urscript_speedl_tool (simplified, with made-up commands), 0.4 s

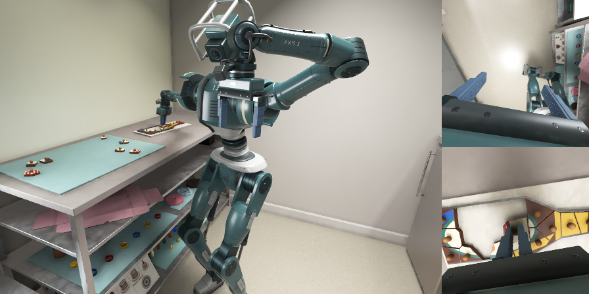R -402 431 1750, -18 98 9, 47 0 88, 11. L 48 156 614, 0 100 0, -65 0 76, 110. Base. Camera 1335, 1 32 95, 100 -3 0

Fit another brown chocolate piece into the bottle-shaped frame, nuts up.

right: speedl(in_tool([-0.008, 0.004, 0.015, 0.00, 0.00, 0.00]), a=5)
right: rq_move(233)
left: speedl(in_tool([0.000, 0.000, 0.000, 0.00, 0.00, 0.00]), a=5)
left: rq_move(0)
set_base([0.000, 0.000, 0.000])
